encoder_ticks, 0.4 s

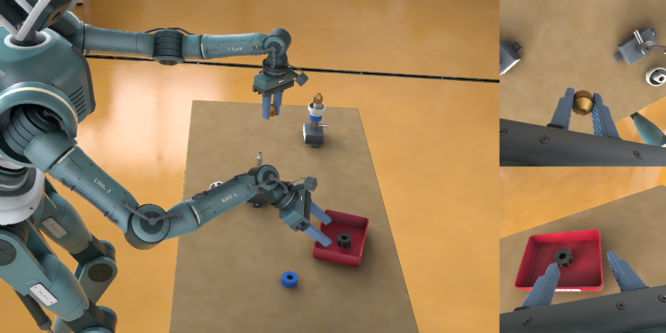R joints 51 27 -49 71 13 -60 -128, 704 -265 897, 75 -19 -63, -24 -97 0, 71. L joints 81 3 -49 37 -129 105 149, 631 122 996, 0 0 -100, -83 -55 0, 26. Torso joints 403. Base. Camera 259 -1529 1997, 16 80 -57, 99 -15 6
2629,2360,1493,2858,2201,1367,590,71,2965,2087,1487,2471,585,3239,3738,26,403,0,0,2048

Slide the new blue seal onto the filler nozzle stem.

2499,2542,1529,3100,2222,1339,646,71,2965,2088,1487,2473,585,3240,3738,0,403,0,0,2048
